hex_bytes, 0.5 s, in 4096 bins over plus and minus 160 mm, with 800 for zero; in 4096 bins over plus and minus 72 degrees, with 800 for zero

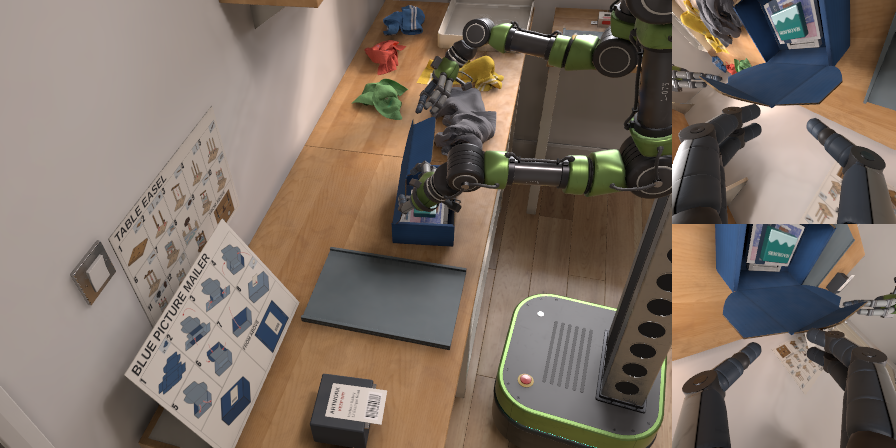R 148 977 1434, -55 52 -65, 36 -55 -75, 50, tips 0 -34 146, 12 33 147, -12 33 146. L 82 978 1116, -25 54 80, -60 57 -57, 50, tips 0 34 146, 12 -34 146, -12 -32 146. Base. Camera 1221, -7 70 72, 100 10 0

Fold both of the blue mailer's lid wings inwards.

86663082F8388CF5949A68008008008008008008008008008769A98377A28A4A2799C800800800800800800800800800800800800
